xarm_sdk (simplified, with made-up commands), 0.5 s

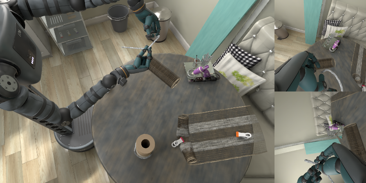R 581 -48 1064, 56 66 50, 79 -26 -55, 0, tips 15 39 125, 26 49 126, 6 50 125, -10 43 56, -22 42 51. L 631 5 1069, 4 -70 -71, -71 -52 47, 10, tips 18 -29 107, 18 -65 108, 7 -44 73, -10 -41 64, -22 -40 57. Camera 413 -503 1595, 12 44 -89, 97 -26 0
right.set_servo_cartesian([581.3, -47.8, 1064.4, -47.8, -41.9, -71.9])
right.set_gripper_position(0)
right.move_thumb(14.8, 39.5, 125.2)
right.move_index(25.7, 49.5, 125.5)
right.move_middle(5.9, 50.0, 125.3)
right.move_ring(-9.8, 42.6, 55.8)
right.move_little(-21.8, 41.6, 51.1)
left.set_servo_cartesian([630.6, 5.5, 1069.0, 146.5, -31.7, -34.9])
left.set_gripper_position(92)
left.move_thumb(17.7, -29.0, 106.9)
left.move_index(18.0, -65.2, 107.6)
left.move_middle(6.5, -43.7, 73.4)
left.move_ring(-10.2, -40.9, 63.5)
left.move_little(-21.7, -39.7, 57.3)

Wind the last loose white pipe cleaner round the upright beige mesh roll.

right.set_servo_cartesian([588.0, -68.7, 1065.2, -49.1, -39.0, -74.4])
right.move_thumb(15.9, 56.1, 119.4)
right.move_index(21.8, 40.6, 122.5)
right.move_middle(5.4, 43.7, 121.9)
right.move_ring(-10.0, 42.5, 55.6)
right.move_little(-21.5, 41.6, 51.1)
left.set_servo_cartesian([634.5, 3.7, 1091.9, 149.3, -28.5, -39.1])
left.set_gripper_position(89)
left.move_thumb(17.8, -28.9, 107.4)
left.move_index(17.9, -64.2, 107.6)
left.move_middle(6.5, -43.7, 74.0)
left.move_ring(-10.2, -39.9, 66.2)
left.move_little(-20.9, -38.6, 60.0)
